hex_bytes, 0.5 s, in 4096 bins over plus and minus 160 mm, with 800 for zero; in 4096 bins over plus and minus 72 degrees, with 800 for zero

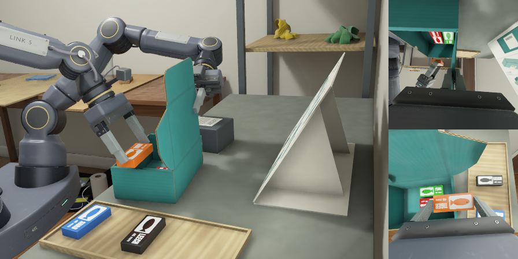R -154 310 827, 47 87 -15, -30 0 -95, 98. L -20 268 985, -26 50 -83, 95 -4 -32, 7. Base. Camera 1237, -2 31 95, 100 6 0

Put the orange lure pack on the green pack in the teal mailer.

8F83ECABA8078047F82118067FF7F8800800800FFC800800800
